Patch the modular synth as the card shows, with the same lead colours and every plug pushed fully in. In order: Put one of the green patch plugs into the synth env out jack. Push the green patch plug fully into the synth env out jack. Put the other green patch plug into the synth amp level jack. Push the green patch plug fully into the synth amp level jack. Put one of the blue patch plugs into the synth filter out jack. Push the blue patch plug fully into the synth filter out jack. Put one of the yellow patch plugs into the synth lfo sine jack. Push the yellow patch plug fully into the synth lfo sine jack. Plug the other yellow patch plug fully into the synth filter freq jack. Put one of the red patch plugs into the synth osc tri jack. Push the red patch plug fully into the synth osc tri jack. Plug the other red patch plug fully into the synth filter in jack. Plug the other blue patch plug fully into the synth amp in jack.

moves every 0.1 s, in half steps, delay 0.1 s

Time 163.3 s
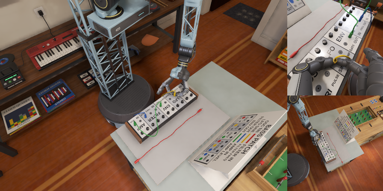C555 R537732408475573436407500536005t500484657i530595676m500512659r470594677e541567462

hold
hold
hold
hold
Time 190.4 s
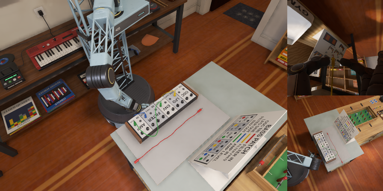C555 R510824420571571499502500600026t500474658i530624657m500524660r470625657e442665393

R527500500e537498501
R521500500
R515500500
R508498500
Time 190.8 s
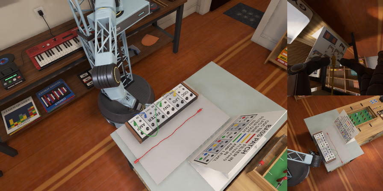C555 R515824420571571499502500600026t500474658i530624657m500524660r470625657e448665393

hold
hold
hold
R504498499t500504500m500497500
R506494500t500505500m500495500
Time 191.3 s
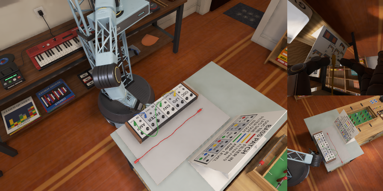C555 R516824420571571499502500600025t500475658i530624657m500523660r470625657e448665393

R506494500m500495500
Rt500504500m500495500
Rt500503500m500495500
Rt500503500m500495500
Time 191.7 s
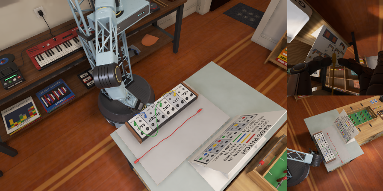C555 R517823420571571499502500600014t500479658i530624657m500517660r470625657e449664393

Rt500504500m500495500
Rt500504500m500495500
Rt500500499m500499499
Rt500505496i500497503m500490494r500496504
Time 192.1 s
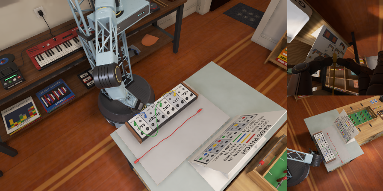C555 R517823420571571499502500600009t500482659i530624657m500514661r470625657e449664393

Rt500512492i500493506m500480486r500493506
Rt500516490i500493506m500474482r500493506
Ri500492506m500476484r500492506
Rt500516491i500492506m500475484r500492506
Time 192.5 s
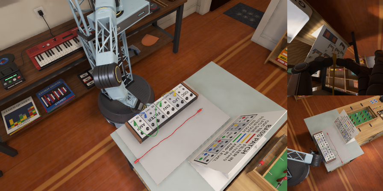C555 R517823420571571499502500600005t500483656i530617663m500511658r470617663e449664393

R498496501i500492506r500492506
R483478514501498504500i500492505r500492505
R465454527502496509500i500492505r500492505
R454428536500492513500i500492505r500492505e506420479
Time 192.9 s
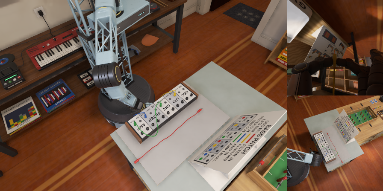C555 R513819423569573500501500600005t500483657i530607670m500511659r470607670e449659391

R452410536498490512500i500492505r500492505
R459396525499486510500
R471390514500486506500e509378484
R477386506500484506500e501374490
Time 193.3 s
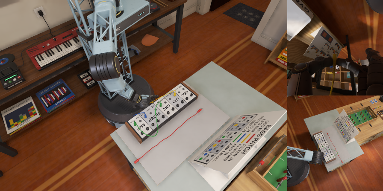C555 R505799428563578504493501600005t500483657i530600675m500511659r470600675e452637387

R480384504501484504500
R482384503501484504500
R485384502501486502500e493370508
R485384500501486502500e481372515
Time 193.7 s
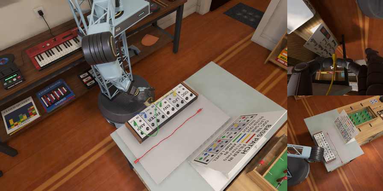C555 R501776429559580510483500598005t500483657i530599675m500511659r470599675e453611387

R485382500501486502500e479368523
R486384498499486502500e474370530
R487384496500488500500
R485384494502490501500
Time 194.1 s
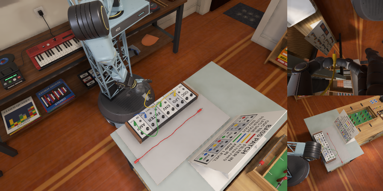C555 R498752429557581515474501597005t500483657i530599675m500511659r470599675e448584393

R486384490502492501500
R496386480
R506392466501498498500
R517398451501500496500
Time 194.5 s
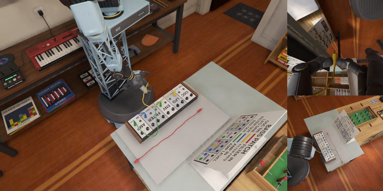C555 R496729425556581517471500596005t500483657i530599675m500511659r470599675e444559405

R527406439
R536412429501498496500
R539418424502498494500
R539422420504500495500t500517491m500474483
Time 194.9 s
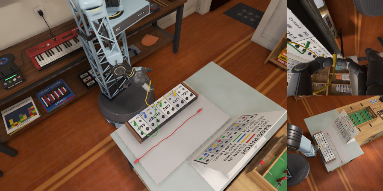C555 R503711412558580517471500596005t500483657i530599675m500511659r470599675e449542418

R533426416502500494500
R518430411502502492500
R495438411503504490500
R462454411505512491500
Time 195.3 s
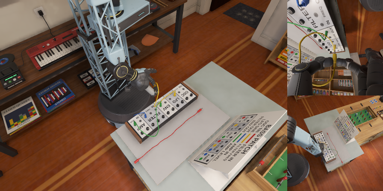C555 R506696395561577518472499596005t500484657i530599675m500512659r470599675e452536424

R441476418504520493500
R459520436502518494500
R490564455501510496500e477558443
R514596475501504498500
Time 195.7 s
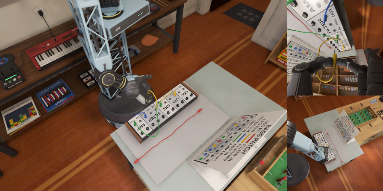C555 R499698382566574514482498598005t500484657i530599675m500512659r470599675e447542418

R515604486
R510592495
R504576499
R502556499
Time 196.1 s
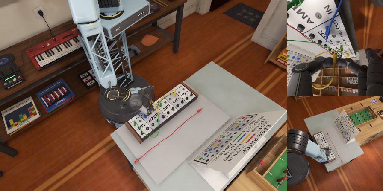C555 R501717380566573514482498598005t500484657i530599675m500512659r470599675e446557406

R500542500
R500528500
R500518500
hold
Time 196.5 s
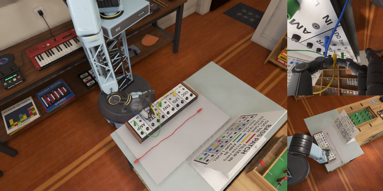C555 R501724379566574513483498598005t500484657i530599675m500512659r470599675e446563403

hold
R499500502
hold
R500502500
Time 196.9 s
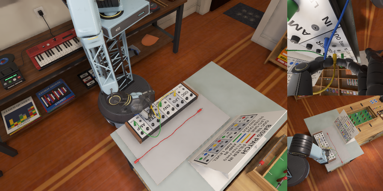C555 R501724380566574513483498598005t500484657i530599675m500512659r470599675e446563403

R497506497
R495512494502498499500
R495512496
R498510499
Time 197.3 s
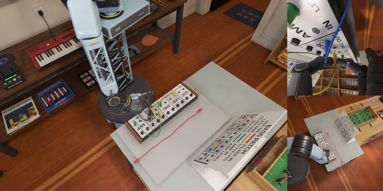C555 R500726379567573515482497598005t500484657i530599675m500512659r470599675e446565401

R500508500
R500508500
R500512500
R500514500
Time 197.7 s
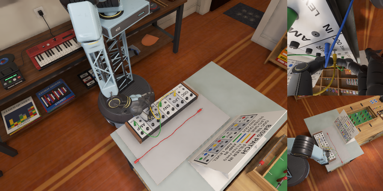C555 R500728379567573515482497598005t500484657i530599675m500512659r470599675e446567400

R500510500
hold
hold
hold
R499504502
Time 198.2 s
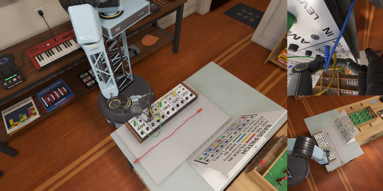C555 R500729379567573514482497598005t500484657i530599675m500512659r470599675e446568400

R499510502e491508495
R500512500
R500514500
R499516502
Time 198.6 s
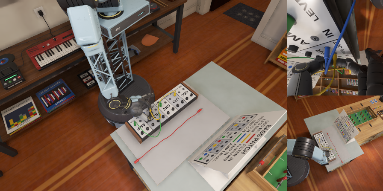C555 R500730379567573514482497598005t500484657i530599675m500512659r470599675e444569399

R499518502
R499516502
R499520502
hold
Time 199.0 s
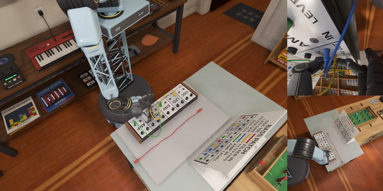C555 R500732379567573514482498598005t500484656i530599675m500512658r470599675e445570399

hold
R499510502
R498504501
R499502502
hold
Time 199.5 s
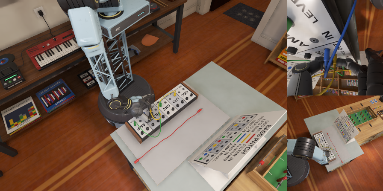C555 R500731379566573514482497598005t500484657i530599675m500512659r470599675e445570399

hold
Rt500509495m500485492
Rt500500499m500499500
Rt500499500m500499500
Rm500500499
Rt500499500m500500499
hold
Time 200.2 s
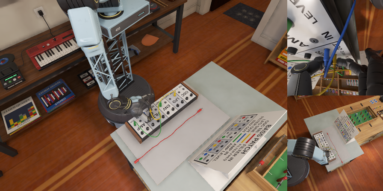C555 R500731379567573514482497598009t500482657i530599675m500514659r470599675e445570399

Rt500496500m500504500
Rt500496500
Rt500496500
Rt500499500i500508495m500503500r500508495
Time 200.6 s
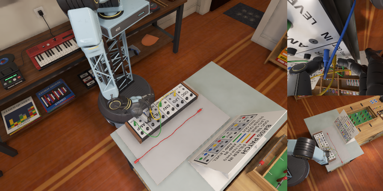C555 R500732379567573514482497598016t500478657i530599675m500517659r470599675e445570399

Ri500515491m500502501r500514491
R500498500t500501501i500516490r500519487
Ri500513490m500501501r500515489
R500498500i500511491r500511491
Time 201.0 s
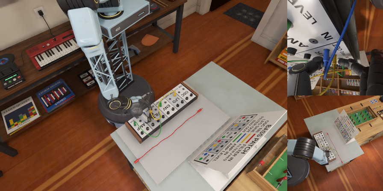C555 R500731379567573514482497598018t500478657i530616665m500519660r470617663e445570399

R500498500i500509492r500507494
hold
R496488501
R487472500i500505496
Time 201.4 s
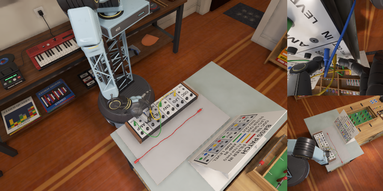C555 R500731379567573514482497598017t500478658i530621660m500519660r470624658e445569399

R480450498r500501499
R480430496i500503497
R490414493
R500402492
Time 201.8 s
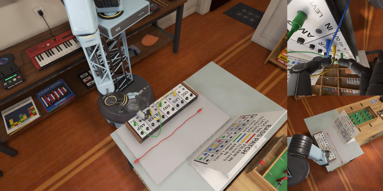C555 R496717378567573514482497598018t500478658i530625657m500519660r470624657e445558406

R510396486e511424555
R514396481e511428555
R517410470502506501500e515442548
R521434458505518504500e521460535
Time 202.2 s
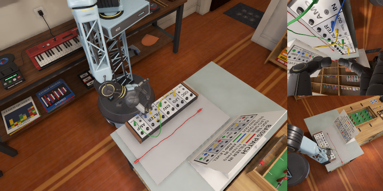C555 R499697374566574513484497599018t500478658i530625656m500519660r470625657e448543417

R518462453508528507500e520476525
R509478457508534507500
R501488463508536507500
R495492467508536507500
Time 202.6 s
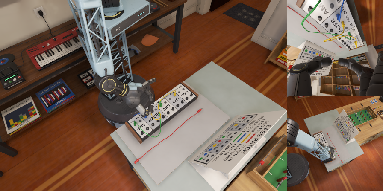C555 R501691365565576503506491599018t500478658i530625656m500519660r470625657e451539421

R497492468508536507500
R497494470508538507500
R496494472508538507500
R494496471508538507500
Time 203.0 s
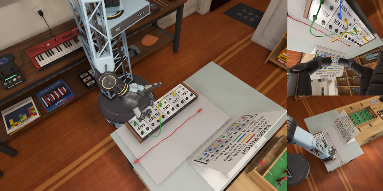C555 R500690359561579492532485593018t500478658i530625656m500519660r470625657e454536424

R495496469509538505500
R497496470509538505500
R494496471507538504500
R496496472507538504500
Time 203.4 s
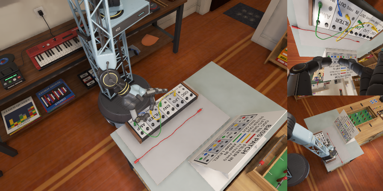C555 R499689352555582481556480580018t500478658i530625656m500519660r470625657e457535426

R494498471506538502500
R495498469506538502500
R497498470506538502500
R499498468504540501500e509496505
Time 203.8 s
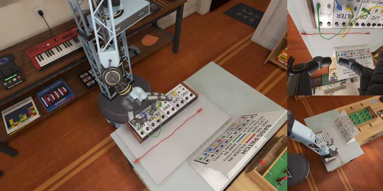C555 R497688346548583471576477561018t500478658i530625656m500519660r470625657e460534428

R498500466502540501500e506498502
R498500464500538500500
R501504463498538501500
R503508461497538503500
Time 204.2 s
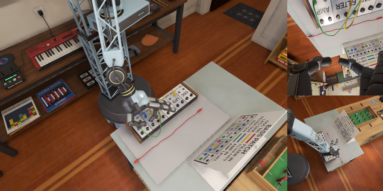C555 R497689338538583460590477538018t500478658i530625656m500519660r470625657e462534428

R503512461495538503500
R501514461495538503500
R503518463493538504500
R503520461491538508500e612534515
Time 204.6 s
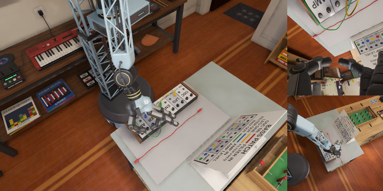C555 R497692330525583450597479513018t500478658i530625656m500519660r470625657e474538428

R506522460491538508500e620542517
R504526459493540510500e624552518
R501528461493540510500e632562521
R505532464493538510500e631572522
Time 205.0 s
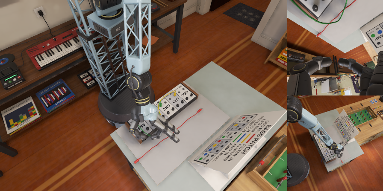C555 R497697322506582442598484486018t500478658i530625656m500519660r470625657e495547430

R505532464493538510500
R503536463495538511500
R502538465497538511500
R500542466497538511500
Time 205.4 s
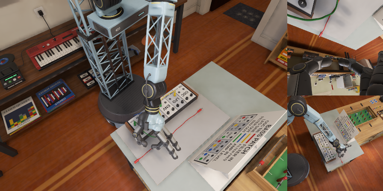C555 R497704315485580442591489461018t500478658i530625656m500519660r470625657e515563432

R497548470497538510500
R495556475498538508500
R486564483498538506500
R475574499499534504500
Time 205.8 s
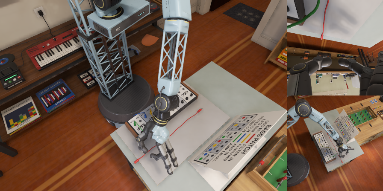C555 R496715311466579448578493438018t500478658i530625656m500519660r470625657e527582430

R467576513499528502500
R467570521500518500500
R473554521500512500500
R478540518500508500500
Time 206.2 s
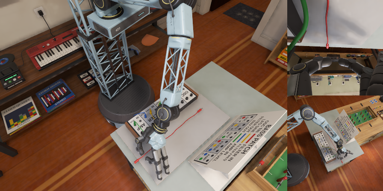C555 R489729314458579454567493426018t500478658i530625656m500519660r470625657e530595428

R485530514500506500500
R489520509
R492512506
R497504503500500500500
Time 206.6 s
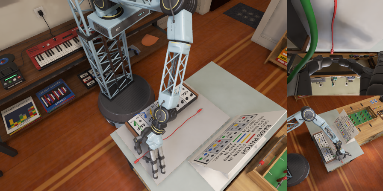C555 R487734316457579456565493425018t500478658i530625656m500519660r470625657e531598427

hold
hold
hold
R487512494506500495500
R478526489509500490500
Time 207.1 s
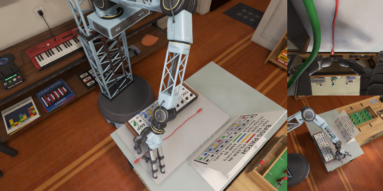C555 R487735316457579456565493425018t500478658i530625656m500519660r470625657e529598426

R473534486509502490500
R482536490507500492500
R491532495
R495526496502500499500
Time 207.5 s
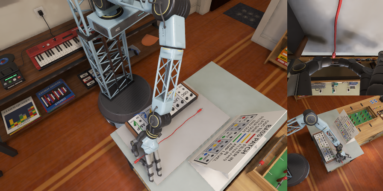C555 R482741314462583460565494424018t500478658i530625656m500519660r470625657e521599418

R494518498
R500512500
Ri500499501
hold
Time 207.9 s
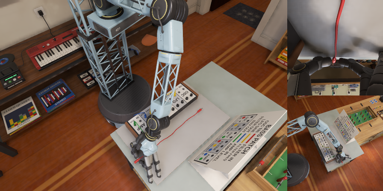C555 R482745314462584461564494424018t500478658i530626656m500519660r470625657e521601417

R500502500
hold
Rt500502500m500498500
R498504499t500505500m500495500
R499504498
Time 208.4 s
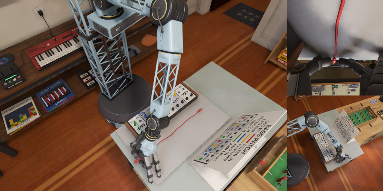C555 R482745314462584461564493424016t500479658i530626656m500518660r470625657e520601417

R499504498t500504500m500495500
Rt500504500m500495500
Rm500495500
Rt500504500m500495500
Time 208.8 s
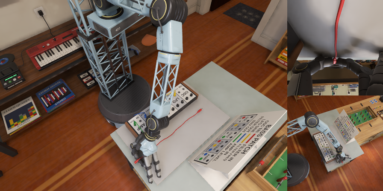C555 R482745314462584461565493424006t500484658i530626655m500513660r470625657e520601417

Rt500502498i500496503m500495497r500498502
Ri500494505r500496504
R500498500t500503498i500493506m500494497r500495504
R500492500t500504498i500495505r500495504
